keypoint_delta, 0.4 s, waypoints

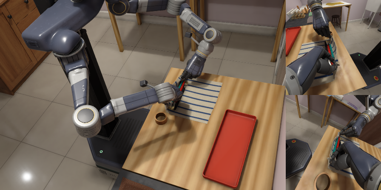R -46 978 834, -21 97 10, 49 2 87, 0, tips 15 39 123, 17 55 124, 7 44 67, -10 42 60, -21 40 54. L 43 980 993, -48 85 22, 34 -5 94, 0, tips 15 -39 124, 16 -54 124, 7 -45 63, -10 -43 56, -22 -42 51. Base. Camera 1027, -12 73 67, 99 16 0

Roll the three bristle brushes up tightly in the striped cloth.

R533511484454481521454481521t501501499i500499500m500500499r500500500l500500500 L537524484462468517462469517t501492497i501508497r500500500l501501500 B500500500
